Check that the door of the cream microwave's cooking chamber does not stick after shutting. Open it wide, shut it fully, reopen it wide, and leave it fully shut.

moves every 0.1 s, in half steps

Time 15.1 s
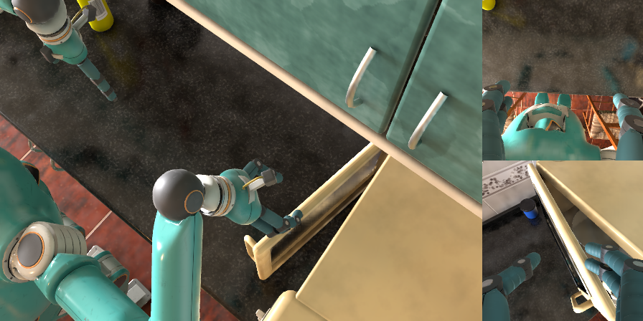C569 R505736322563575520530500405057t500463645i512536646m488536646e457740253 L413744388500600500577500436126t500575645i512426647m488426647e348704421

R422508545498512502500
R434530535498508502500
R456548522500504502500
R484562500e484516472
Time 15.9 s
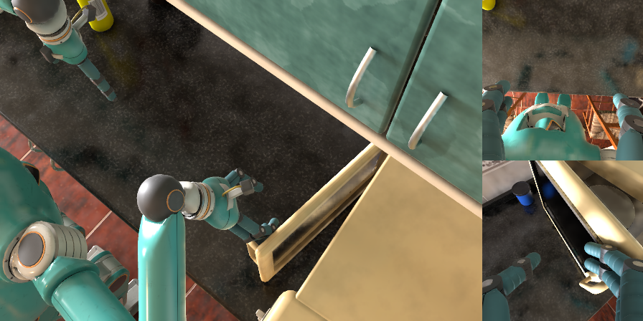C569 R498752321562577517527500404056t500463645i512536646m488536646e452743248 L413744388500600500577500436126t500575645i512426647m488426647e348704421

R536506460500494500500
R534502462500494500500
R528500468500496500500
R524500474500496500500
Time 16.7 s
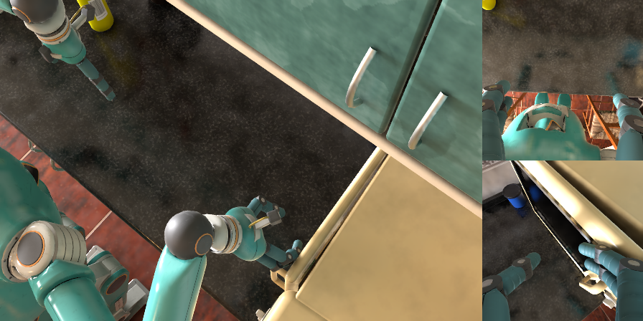C569 R508752310561576521532500405052t500463645i512527645m488536646e445747240 L412744388500600500577500436126t500575645i512426647m488426647e348704421

R524502486i500510501
R512502496i500514502
R496504506500500502500i500517502
R472504512498508504500i500518501
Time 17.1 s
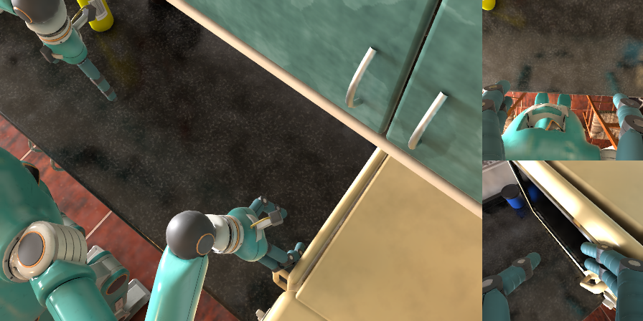C569 R507753310561577519530500405056t500463645i512535647m488536646e445747241 L413744388500600500577500436126t500575645i512426647m488426647e348704421

R452504515498518506500i500514500
R450508505500526504500i500501500
R460512492500530504500i500495500
R472514484500528504500i500493500
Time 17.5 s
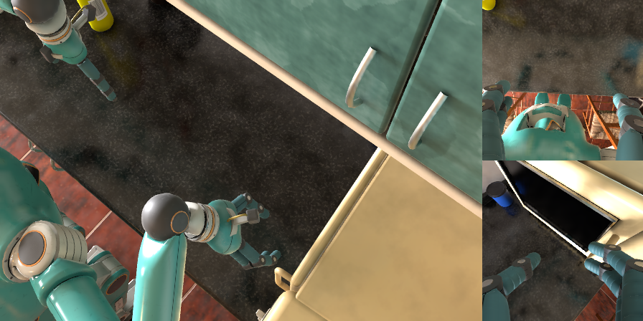C569 R498755310561579507511500401058t500463645i512540647m488536646e446745242 L413744388500600500577500436126t500575645i512426647m488426647e348704421

R482512486500524504500
R490506492
R496502498498504502500
hold
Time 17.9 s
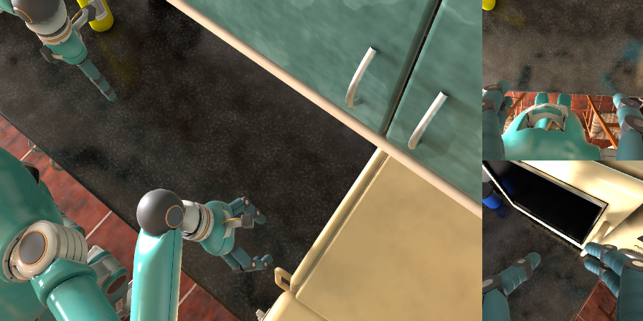C569 R496756308560580501503500400057t500463645i512537647m488536646e447744243 L413744388500600500577500436126t500575645i512426647m488426647e348704421

hold
R496508490500510502500t500504500i500496500m500496500
R492516480500520504500t500512500i500488500m500488500e486486494
R492524470500528508500t500512500i500488500m500488500e476478488
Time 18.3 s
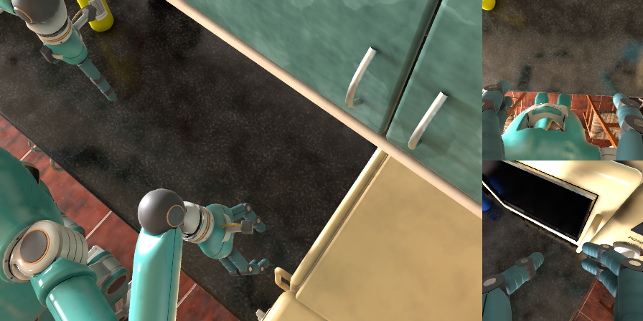C569 R495759305558581495492500400044t500469646i512530647m488530647e446743242 L413744388500600500577500436126t500575645i512426647m488426647e348704421

R496532466502530508500t500512500i500487500m500488500e476480490
R514536468502528506500t500503499i500497499m500498499
R530538472502522506500t500512496i500490497m500491498
R536534478500514506500t500502500i500498500m500498500
